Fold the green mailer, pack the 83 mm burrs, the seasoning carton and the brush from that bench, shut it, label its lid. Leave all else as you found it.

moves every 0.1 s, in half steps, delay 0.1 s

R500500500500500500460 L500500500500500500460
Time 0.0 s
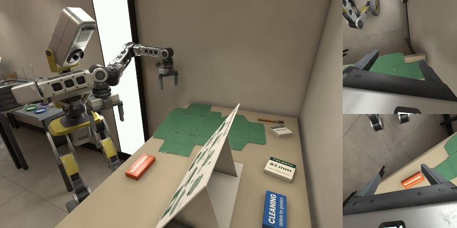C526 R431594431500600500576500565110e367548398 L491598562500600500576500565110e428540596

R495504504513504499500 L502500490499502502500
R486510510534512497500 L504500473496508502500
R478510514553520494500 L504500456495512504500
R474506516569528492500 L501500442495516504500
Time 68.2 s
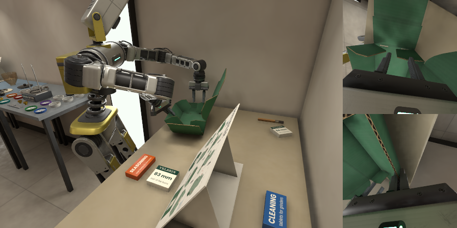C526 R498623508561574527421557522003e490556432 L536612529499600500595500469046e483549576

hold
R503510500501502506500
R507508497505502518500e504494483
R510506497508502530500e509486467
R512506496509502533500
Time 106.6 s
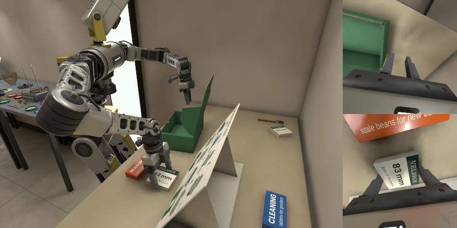C526 R488632390518598491544500590091e440539347 L520604507514599499531497595030e484549574

hold
hold
R500492500 L502500504500500500515
R499456502 L515498528496502495500
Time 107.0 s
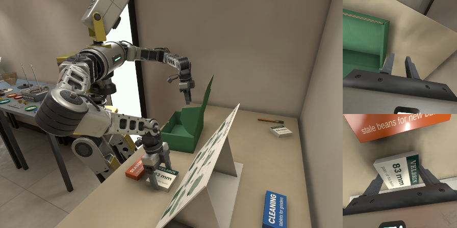C526 R487632390518598491544500590091e440539347 L520604507514599499531497595031e484549574

R498418510502500501500 L526494553494502491500
R486400534502498504500e482474495 L531494563492502490500
R475404556503498507500e504476501 L537496562494502488500
R471412570503496510500e525482506 L546496557494502488500
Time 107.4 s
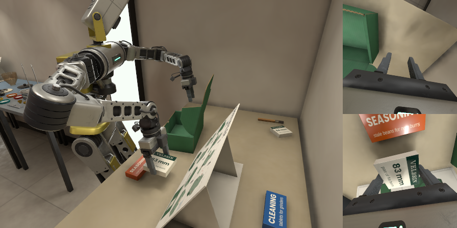C526 R485615395516598492544500590091e435535346 L526603519520598494532499595045e478547582

R469418579505494511500e544478511 L553496550494502488500
R478430590506494509500e575468526 L559498544494502488500
R491444599504494508500 L564498535495500487500
R510464607503496507500 L569500527496500488500
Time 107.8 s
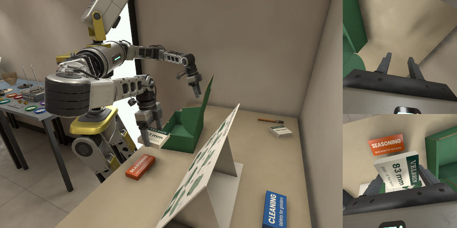C526 R480598413509599496540500592091e445530349 L538602529529595489534500594045e473546587

R526484613503496507500 L572500516495500489500
R533496613504494505500 L573500505495500489500
R536500613503496502500e600492605 L574500496497500490500
R537500614502496501500e586494607 L572500487497500490500
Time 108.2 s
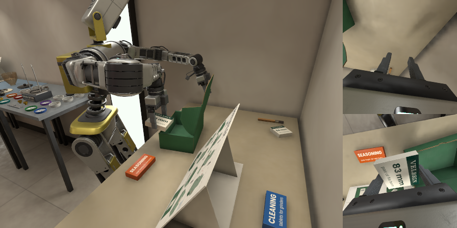C526 R485595437505600497537501593091e472526366 L554602532536592486534501594045e476547584

R541502612502496501500e570502605 L571500482498500489500
R556512601501496496500e555508600 L571498479498498489500
R574524586498496486500e542512593 L565496480497498490500
R589540565494498477500e531516585 L540500489
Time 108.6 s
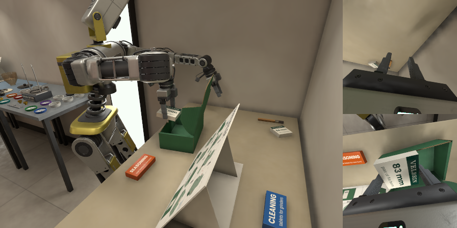C526 R496597460507600497534501594091e488526389 L570602528543589485533500594045e484549574

R593544546492500473500 L512500496
R560526523494500481500
R523508506
hold
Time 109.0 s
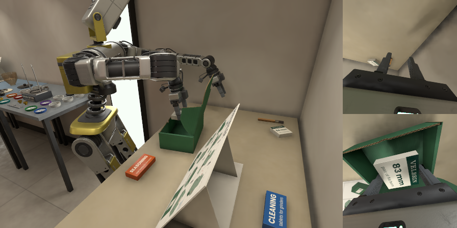C526 R511604469521597492534501594091e493530404 L574602527544588484533500594045e487550571

hold
hold
hold
L499500502
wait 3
R503540500
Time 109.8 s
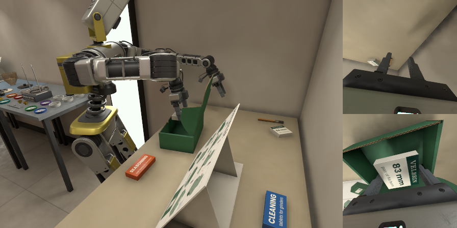C526 R511605468521597492534500594091e493530404 L574602527544588484533500594045e486550571

R506582499
R503598500e501552516
R500590500e498550516
R498570499e498540513
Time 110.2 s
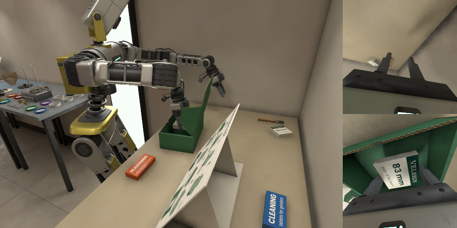C526 R512620468521597492534500594091e493538406 L574602527544588484533500594045e486550571

R498546499
R500520500
hold
R500498500
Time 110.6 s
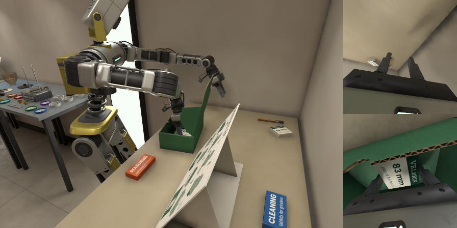C526 R512631468521597492534500594091e493545408 L574602527544588484533500594045e486550571

hold
R500500500500500500513
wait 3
R500500500500500497500
hold
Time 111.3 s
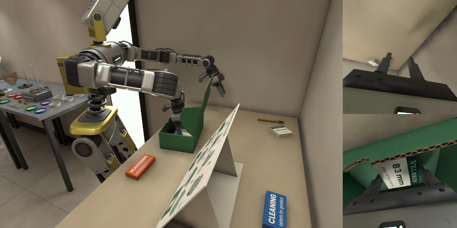C526 R512631468521597492534500594104e493545408 L574602527544588484533500594045e486550571

R500492500
R500458500
R497420500
R497402500e502442487
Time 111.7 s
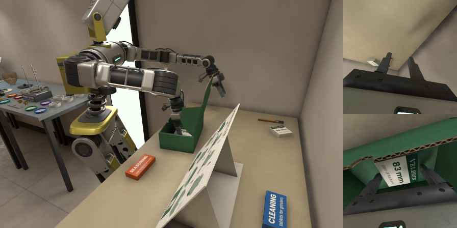C526 R512627468522597492534500594104e493543408 L574602527544588484533500594045e486550571

R493404500499498502482e500440486
R470418487497484508500e494446474 Le502498501
R445436471494468515500e489456456
R427458458493456520500e485468452
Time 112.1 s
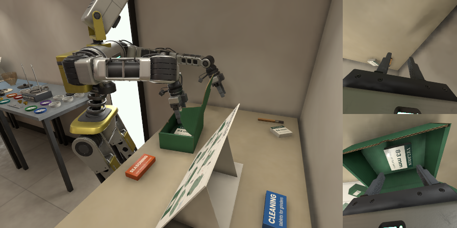C526 R509607467520598493528501596086e493530403 L574602527544588484533500594045e486549571

R416482449493450524500 L500498500
R415504440492446526500
R418516435490446525500
R419532428489446526500
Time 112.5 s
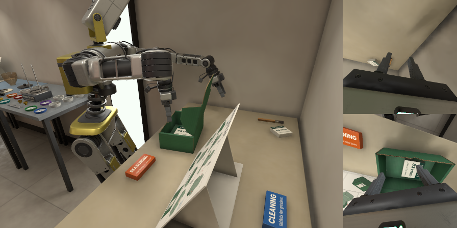C526 R491601456507599492491508599086e489526391 L574602527544588484533500594045e487549571

R426542421489448526500
R436544414488448524500e476512454
R442544405487448525500
R451536399489448526500
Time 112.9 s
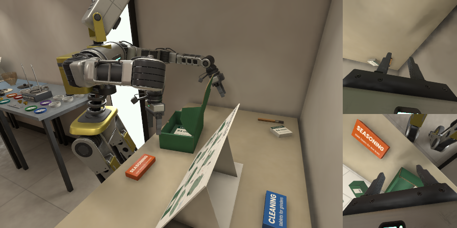C526 R475610439493598484450511586086e484530380 L574602527544588484533500594045e486549571

R460528396489448526500
R470516393486448527500e456502447
R476506398487452525500e445516442
R486500436491470516500e462514461
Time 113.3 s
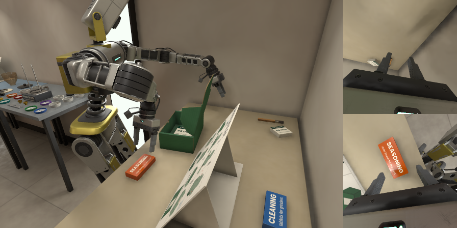C526 R466616416482594470419504559086e475531368 L574602527544588484533500594045e486549571

R495500479e489504488
Re500502500
R502500501500500500500
hold
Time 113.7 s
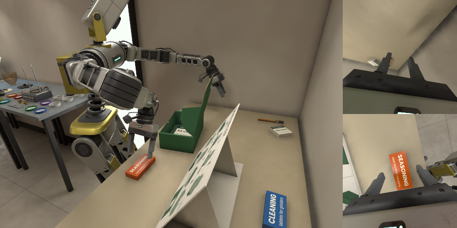C526 R464616407480591464412500547086e469533363 L574602528544588484533500594045e486549571

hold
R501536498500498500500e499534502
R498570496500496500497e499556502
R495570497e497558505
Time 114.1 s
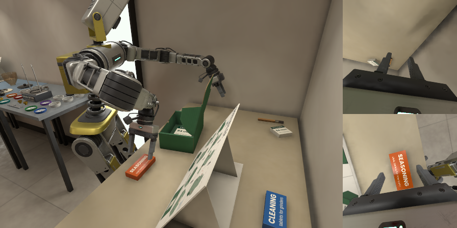C526 R464619407480591464412500547086e469536363 L574602527544588484533500594045e486549571

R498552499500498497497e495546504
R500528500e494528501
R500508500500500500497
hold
